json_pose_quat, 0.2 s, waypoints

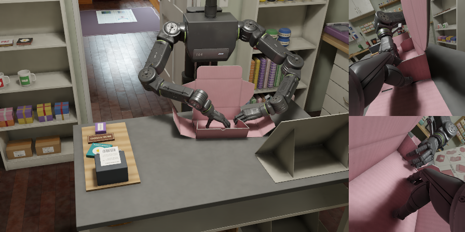R 505 -35 13, 1 2 -100, 6 100 2, 81, tips 13 -7 103, 18 89 104, 3 90 105, -10 90 102, -23 88 86. L 465 94 26, -36 -33 -87, -13 94 -30, 14, tips 12 -33 104, 19 -45 103, 3 -74 105, -10 -75 102, -23 -76 91. Base. Camera 1923 -443 975, -85 12 -52, 13 99 1
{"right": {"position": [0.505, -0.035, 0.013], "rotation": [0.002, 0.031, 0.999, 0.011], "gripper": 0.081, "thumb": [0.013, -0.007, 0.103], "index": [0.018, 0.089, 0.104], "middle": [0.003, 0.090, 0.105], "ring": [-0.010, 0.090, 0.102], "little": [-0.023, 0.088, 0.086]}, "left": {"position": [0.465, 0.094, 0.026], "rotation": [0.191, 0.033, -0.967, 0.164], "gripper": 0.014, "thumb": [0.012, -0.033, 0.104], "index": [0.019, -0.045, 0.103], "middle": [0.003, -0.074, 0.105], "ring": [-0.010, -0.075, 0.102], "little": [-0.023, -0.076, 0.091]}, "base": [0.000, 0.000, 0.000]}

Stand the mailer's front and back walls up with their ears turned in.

{"right": {"position": [0.503, -0.039, 0.007], "rotation": [-0.002, 0.031, 1.000, 0.000], "gripper": 0.069, "thumb": [0.014, -0.006, 0.104], "index": [0.018, 0.089, 0.105], "middle": [0.004, 0.077, 0.107], "ring": [-0.010, 0.089, 0.102]}, "left": {"position": [0.463, 0.094, 0.034], "rotation": [0.156, 0.020, -0.981, 0.113], "gripper": 0.000, "thumb": [0.016, -0.040, 0.102], "index": [0.018, -0.036, 0.099], "middle": [0.003, -0.075, 0.105], "ring": [-0.011, -0.075, 0.102], "little": [-0.022, -0.075, 0.091]}, "base": [0.000, 0.000, -0.001]}
